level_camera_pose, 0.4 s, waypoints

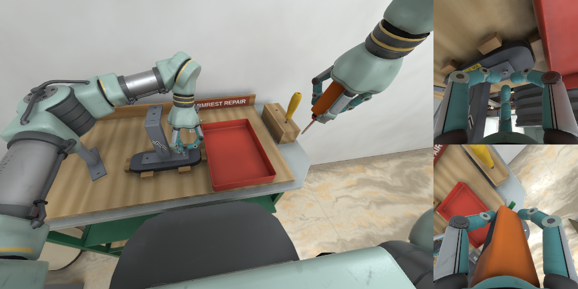R 265 218 310, 4 96 28, 49 23 -84, 41, tips 0 -28 145, 28 16 146, -23 12 146. L -113 391 330, -11 94 -32, 97 17 15, 19, tips 0 17 133, 16 -9 133, -15 -9 133. Base. Head -8 48. Camera 1317, 0 75 67, 100 0 0
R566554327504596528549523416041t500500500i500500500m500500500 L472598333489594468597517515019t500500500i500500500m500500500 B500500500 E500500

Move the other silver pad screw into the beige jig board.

R566554327504596528549523416026t500529484i462479475m536480473 L471603332488594468598517513019i501500500
